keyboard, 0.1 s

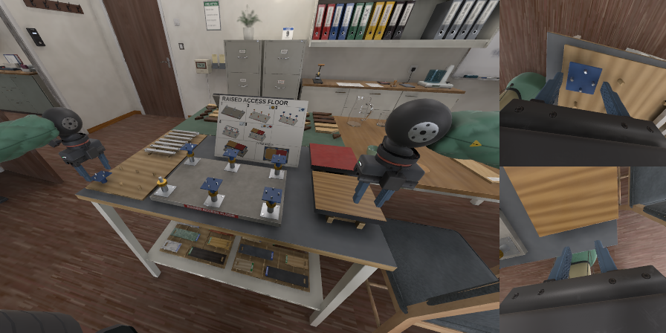R 310 330 298, 0 100 0, 97 0 -24, 42. L -602 413 517, 0 100 0, 24 0 97, 68. Base. Camera 453, 0 60 80, 100 0 0

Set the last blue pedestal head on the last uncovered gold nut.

L> f5
